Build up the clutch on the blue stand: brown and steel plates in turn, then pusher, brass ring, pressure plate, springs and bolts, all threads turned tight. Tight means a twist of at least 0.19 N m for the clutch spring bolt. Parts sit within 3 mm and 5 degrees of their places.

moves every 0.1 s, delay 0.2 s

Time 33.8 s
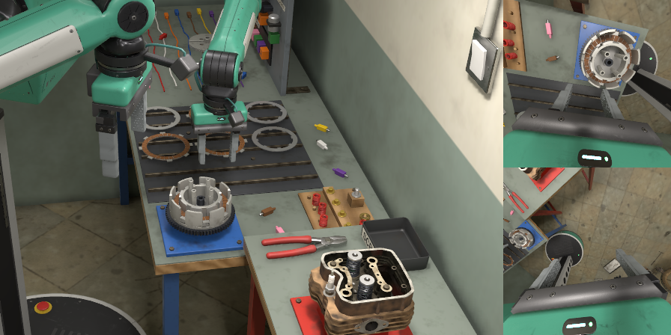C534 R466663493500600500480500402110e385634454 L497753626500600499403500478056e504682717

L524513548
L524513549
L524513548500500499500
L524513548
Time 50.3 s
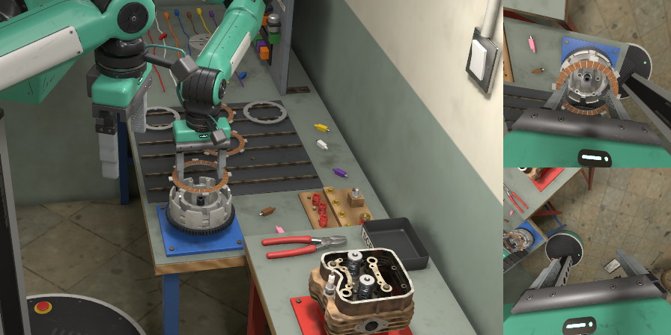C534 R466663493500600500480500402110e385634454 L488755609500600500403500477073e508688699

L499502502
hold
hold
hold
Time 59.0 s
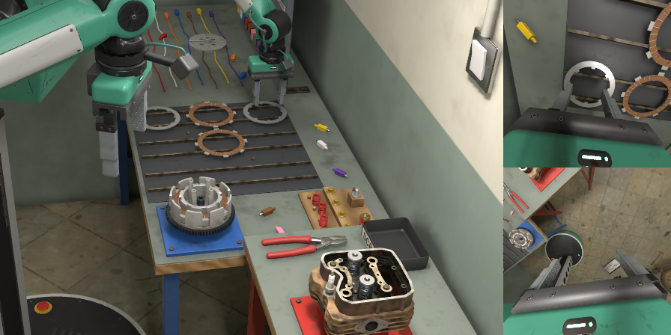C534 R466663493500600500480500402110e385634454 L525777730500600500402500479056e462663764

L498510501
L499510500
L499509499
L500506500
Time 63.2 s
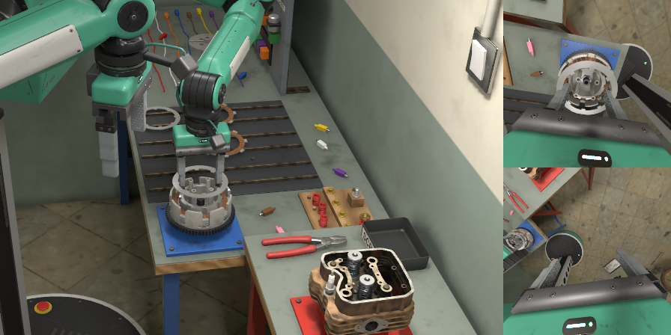C534 R466663493500600500480500402110e385634454 L487757608500600500402500479066e508690697

hold
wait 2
L500499502
hold
hold
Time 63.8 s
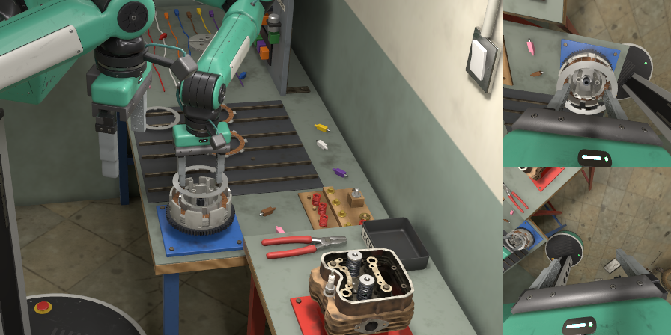C534 R466663493500600500480500402110e385635454 L487757608500600500402500479066e508690697

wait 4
L499505501500500501500e500499499
L499510501
L500512501
L499512501
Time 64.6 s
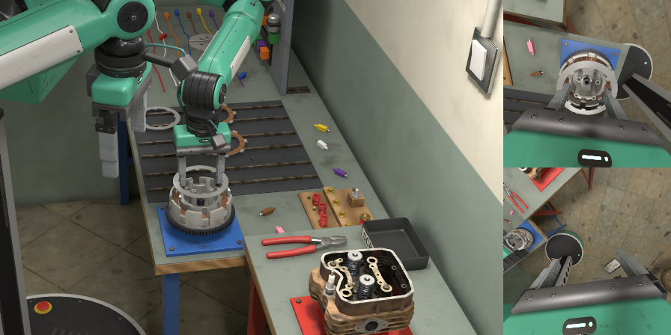C534 R466663493500600500480500402110e385634454 L488757608500600500402500479066e508690698

L499512501
L499511501
L499507501
L499503501
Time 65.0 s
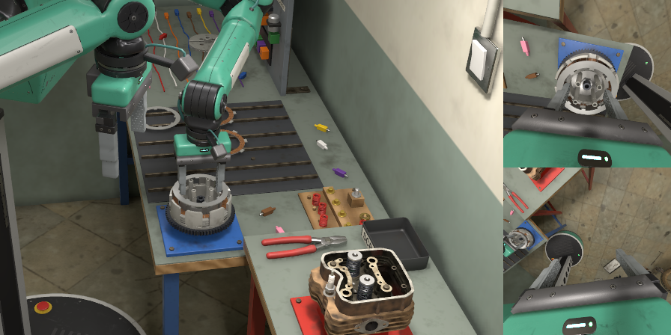C534 R466663493500600500480500402110e385634454 L488763608499600500402500479066e507692697

hold
hold
L500499501500500500490
hold
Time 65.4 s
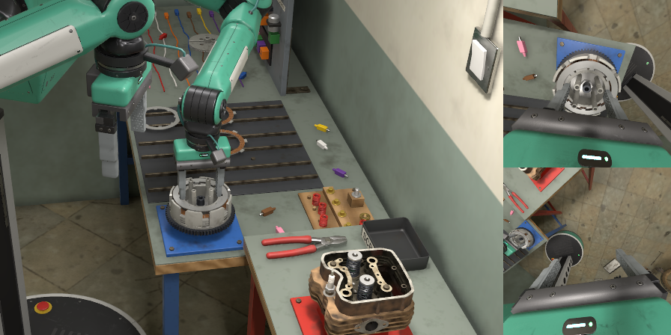C534 R466663493500600500480500402110e385634454 L488765608500600500402500479066e506693697

hold
hold
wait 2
L499492501
L499484502
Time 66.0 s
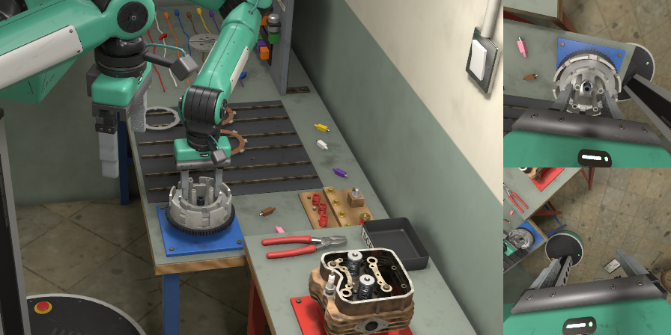C534 R466663493500600500480500402110e385634454 L488765608500600500402500479056e506693697

L500474503
L500469507500500500508
L501476519
L503489532
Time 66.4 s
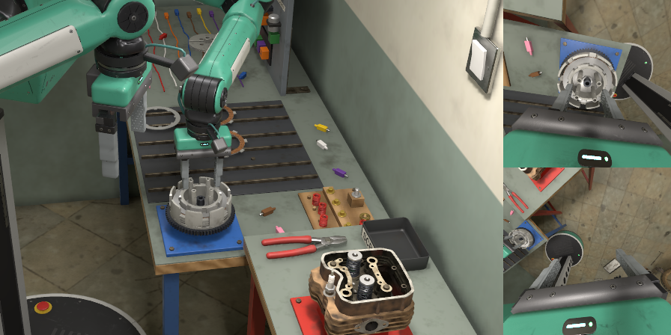C534 R466663493500600500480500402110e385634454 L488757609500600500402500479058e508691698

L505498545
L507502551
L506507552e481487551
L506511551e478487550
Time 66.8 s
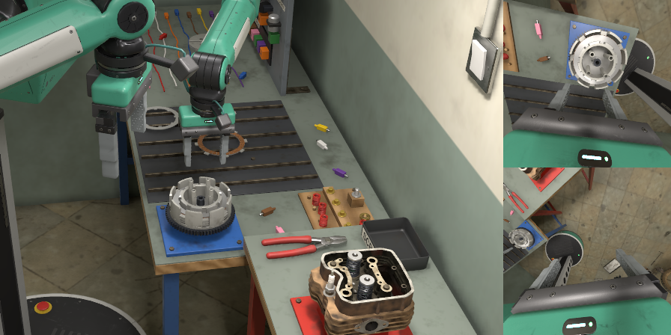C534 R466663493500600500480500402110e385634454 L489753623500600500402500478064e505685711

L507513551e475487547
L506513551e472487545
L506513551e470486542
L506514552e468485541
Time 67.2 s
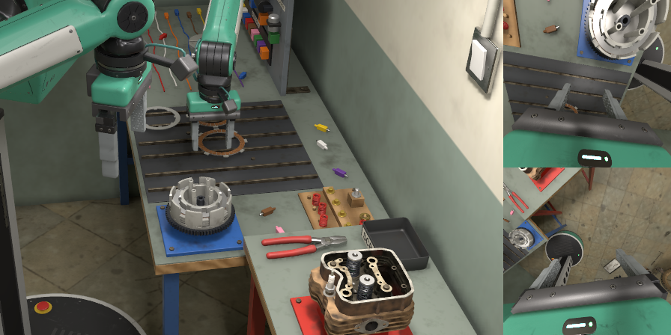C534 R466663493500600500480500402110e385635454 L492758645499600500402499478064e495680733

L506513551e468485536
L507513550500500499500e469484532
L507513550
L506513549
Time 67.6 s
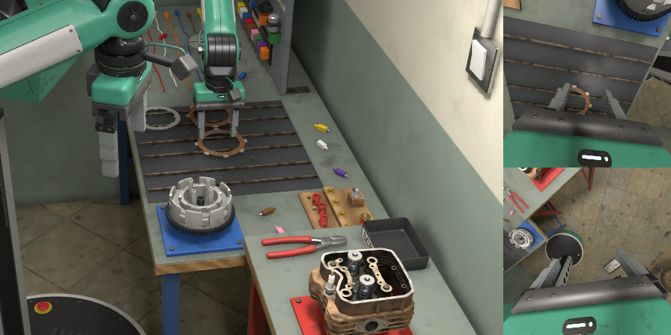C534 R466663493500600500480500402110e385634454 L494763667499600500402499479064e481674750

L505513543
L504512534
L502513520
L500514507
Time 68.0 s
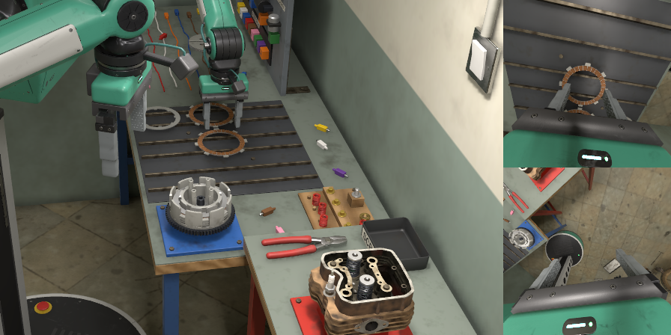C534 R466663493500600500480500402110e385634454 L497769687500600500402500479064e468668760

L500511501
L500505500
hold
hold
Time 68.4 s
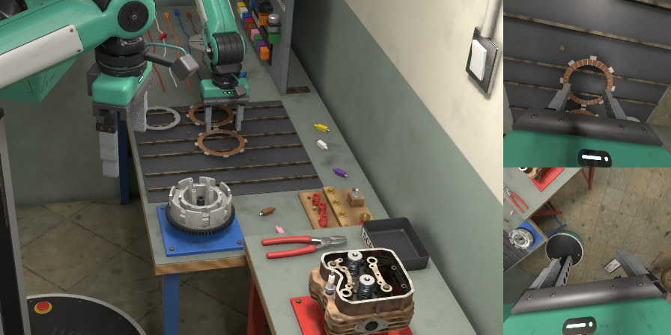C534 R466663493500600500480500402110e385634454 L497775690500600500402500479064e466668761

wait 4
L499500500
L499500499
hold
hold
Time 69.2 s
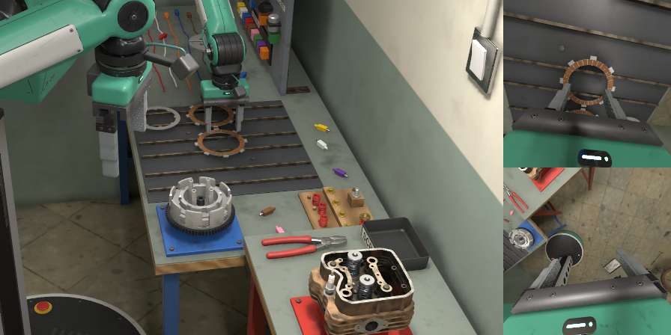C534 R466663493500600500480500402110e385634454 L497775690500600500402500479064e467668761

hold
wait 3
L497505502
L496512504
L496515503
